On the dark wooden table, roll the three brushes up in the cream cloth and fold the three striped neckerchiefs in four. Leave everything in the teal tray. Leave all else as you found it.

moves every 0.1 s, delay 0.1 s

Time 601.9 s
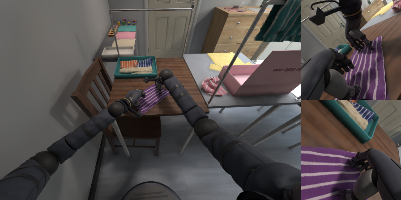C548 R514639396504600501482500598060t515510624i521584625m504585625r487585622l473587610e555605303 L487636369522586545462550422040t515481624i521426625m504426625r487426622l473423610e408614273 E496548

R493501507500483500500 L513501493501493500500t501504501
R493500506501484500500m499500500 L513501493501493500500
R492500505501484500500 L515501493501493500500
R492501503500483500500 L516502493500493500500
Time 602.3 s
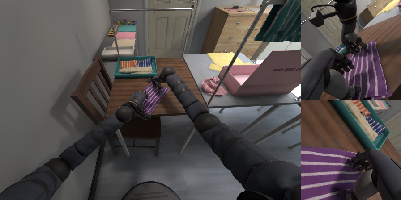C548 R511639399504600502458499591060t515510624i521584625m504585625r487585622l473587610e555601306 L492635366517586548471551419040t515481625i521426625m504426625r487426622l473423610e417621270 E496548

R492501502500483501500 L516502494500493500500t501503500
R492500501500484501500m501500500 L516502494501493499500
R492500500500484500500 L516502494501493500500
R491501499500483500500 L516502494500493500500
